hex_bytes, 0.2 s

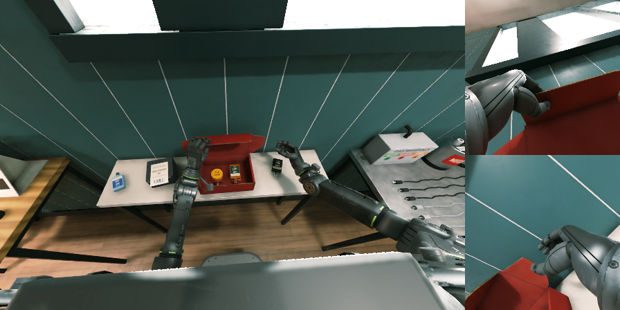R 197 508 422, -90 -15 41, 40 8 91, 28, tips 13 19 105, 18 60 106, 3 60 105, -10 61 102, -23 62 92. L -92 440 391, 43 2 90, 11 99 -7, 0, tips 13 -32 102, 16 -43 104, 4 -43 104, -11 -43 102, -23 -52 91. Base. Head -4 53. Camera 1492, 0 80 60, 100 0 0

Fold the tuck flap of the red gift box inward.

800800800800800800A6D8008008008008008008008008008008008008008008007ED8C280B7907D59E7FFF8008008008037F08107FF8107F88068127FE800800800800800800800800
